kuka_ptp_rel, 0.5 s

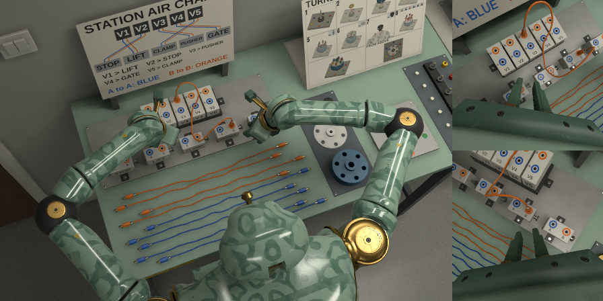R joints 107 51 -102 115 100 -71 45, 519 -164 99, 31 27 -91, 67 -74 1, 22. L joints 111 29 -103 95 107 -69 42, 583 67 129, 32 -29 -90, -69 -72 -2, 22. Torso joints 276. Base. Camera -51 175 1461, 36 -17 -92, -36 -93 3

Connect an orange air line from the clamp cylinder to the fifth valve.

R: PTP_REL {A1 6.07, A2 -11.98, A3 -8.15, A4 -11.51, A5 24.75, A6 -26.70, A7 -12.72}
R: GRIP(18.6)
L: PTP_REL {A1 6.64, A2 -5.89, A3 -8.29, A4 -3.33, A5 25.31, A6 -27.82, A7 -12.00}
SET_torso({t1 -1.1})
